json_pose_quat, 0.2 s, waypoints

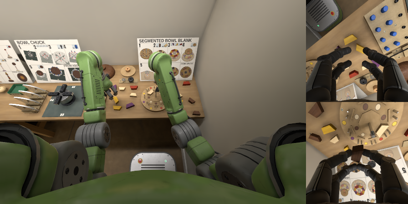R 548 -69 164, 35 -17 -92, 34 94 -4, 19, tips 18 -17 147, 18 18 146, -18 6 142, -18 -6 142. L 482 266 135, 0 0 -100, 56 83 0, 26, tips 18 21 147, 18 -21 146, -18 -21 147, -18 21 146. Base. Head 0 60. Camera 99 1 712, 49 0 -87, 0 -100 0
{"right": {"position": [0.548, -0.069, 0.164], "rotation": [0.192, 0.163, 0.966, -0.054], "gripper": 0.019, "thumb": [0.018, -0.017, 0.147], "index": [0.018, 0.018, 0.146], "middle": [-0.018, 0.006, 0.142], "ring": [-0.018, -0.006, 0.142]}, "left": {"position": [0.482, 0.266, 0.135], "rotation": [0.002, 0.290, 0.957, 0.000], "gripper": 0.026, "thumb": [0.018, 0.021, 0.147], "index": [0.018, -0.021, 0.146], "middle": [-0.018, -0.021, 0.147], "ring": [-0.018, 0.021, 0.146]}, "base": [0.000, 0.000, 0.000], "head": [0.000, 1.052]}

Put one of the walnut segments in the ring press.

{"right": {"position": [0.539, -0.012, 0.174], "rotation": [0.196, 0.053, 0.979, -0.028], "gripper": 0.005, "thumb": [0.018, -0.003, 0.141], "index": [0.018, 0.000, 0.139], "middle": [-0.018, 0.000, 0.139], "ring": [-0.018, -0.001, 0.139]}, "left": {"gripper": 0.025, "thumb": [0.018, 0.020, 0.146]}}
